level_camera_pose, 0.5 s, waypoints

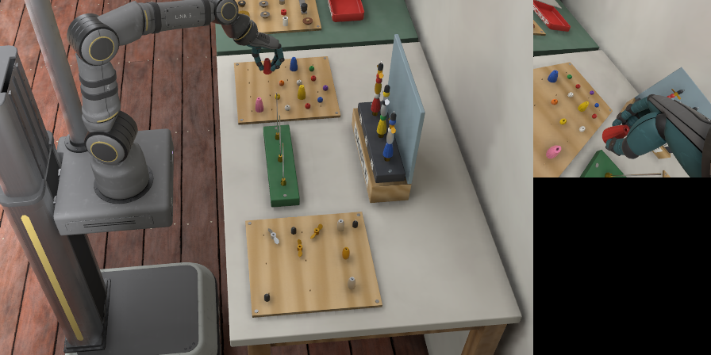R -28 1108 1385, 0 100 0, 99 0 14, 15, tips 13 24 105, 20 53 105, 5 51 106. Base. Camera 1286, -2 74 67, 100 3 0
R493777596500600500599500514015t500500500i500500500m500500500 B500500500

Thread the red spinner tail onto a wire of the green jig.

R499771571500600500600500508000t500504499i500498500m500497499
